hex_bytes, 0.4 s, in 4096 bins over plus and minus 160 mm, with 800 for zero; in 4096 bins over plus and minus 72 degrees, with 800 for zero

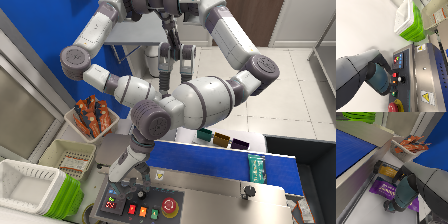R -210 894 530, -4 98 -21, -97 1 23, 46, tips 22 12 152, 22 101 151, 8 55 93. L -165 574 148, 17 90 -39, 92 0 40, 19, tips 21 -31 153, 23 -85 155, 9 -54 92. Base. Camera 916, -10 79 61, 99 12 0

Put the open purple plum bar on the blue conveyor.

7E57FB8127FD7FD7FBB7280A84B77D80F7BA78C800800800800800800800800800D73800800800800800800800800800800800800
